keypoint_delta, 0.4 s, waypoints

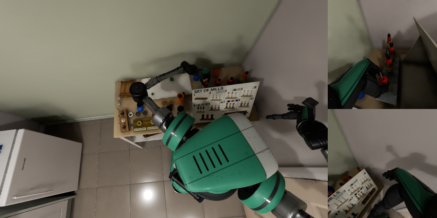R 433 631 216, -32 84 44, 90 13 42, 96, tips 15 -12 123, 21 106 124, 4 106 125, -13 107 122, -28 104 102. L 212 931 551, 27 89 -37, -80 0 -60, 12, tips 15 -27 125, 15 -64 126, 7 -45 64, -10 -43 56, -21 -42 51. Base. Camera 1070, -9 93 36, 100 9 0

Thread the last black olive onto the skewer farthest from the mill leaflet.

R500500500t500500500 L487495513487501494509501508t500508500i500490500m499501505r500502503l500501504 B500500500
